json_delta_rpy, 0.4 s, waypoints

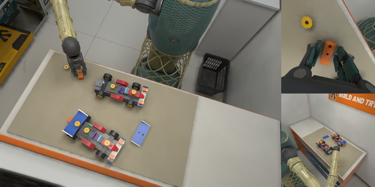R 510 -498 44, 0 -1 -100, -54 84 -1, 46. Base. Camera 1020 -96 1083, -42 -1 -91, -26 96 11

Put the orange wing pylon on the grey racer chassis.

{"arm": {"position": {"x": 0.1, "y": 0.3, "z": -4.5}, "rotation": {"roll": -0.1, "pitch": 0.4, "yaw": -0.6}}}
